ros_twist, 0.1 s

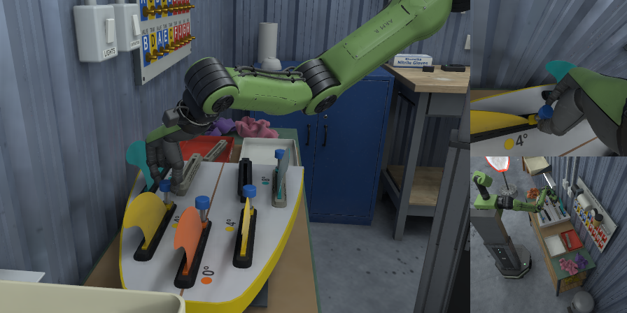R 470 -582 158, 0 -1 -100, -25 -97 1, 17, tips 15 25 125, 16 69 126, 6 44 70, -10 42 62. Base. Camera 1029 -139 485, -82 -44 -36, -48 88 1

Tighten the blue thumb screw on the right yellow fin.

twist: {linear: {x: 0.000, y: 0.000, z: 0.000}, angular: {x: 0.00, y: 0.00, z: 0.00}}
gripper: {position: 0.010}
thumb: {thumb_x: -0.051, thumb_y: 0.038, thumb_z: 0.003}
index: {index_x: 0.051, index_y: -0.031, index_z: 0.001}
middle: {middle_x: 0.000, middle_y: 0.000, middle_z: 0.000}
ring: {ring_x: 0.000, ring_y: 0.000, ring_z: 0.000}
cmd_vel: {linear: {x: 0.000, y: 0.000}, angular: {z: 0.00}}
